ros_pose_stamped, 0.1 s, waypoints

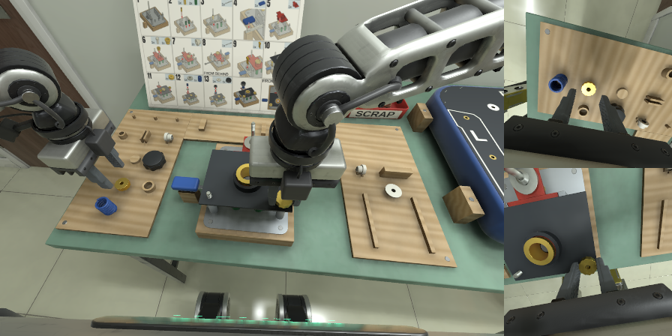R 282 -46 108, 0 0 -100, -1 -100 0, 28. L 354 296 57, 0 0 -100, 100 -7 0, 41. Base. Head 2 55. Camera 112 2 432, 57 2 -82, 3 -100 0
right_pose: {position: {x: 0.2817, y: -0.0464, z: 0.1077}, orientation: {x: -1.000, y: 0.006, z: -0.001, w: 0.000}}
right_gripper: {position: 0.0282}
left_pose: {position: {x: 0.3544, y: 0.2956, z: 0.0570}, orientation: {x: -0.732, y: -0.682, z: 0.002, w: 0.000}}
left_gripper: {position: 0.0414}
base: {forward: 0.0000, left: 0.0000, turn_left: 0.000}
head: {pan: 0.028, tilt: 0.960}

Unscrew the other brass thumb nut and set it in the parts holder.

right_pose: {position: {x: 0.2815, y: -0.0461, z: 0.1076}, orientation: {x: -0.945, y: -0.326, z: -0.001, w: 0.000}}
right_gripper: {position: 0.0000}
left_pose: {position: {x: 0.3544, y: 0.2955, z: 0.0568}, orientation: {x: -0.732, y: -0.682, z: 0.002, w: 0.000}}
base: {forward: -0.0001, left: -0.0001, turn_left: 0.000}
head: {pan: 0.047, tilt: 0.946}
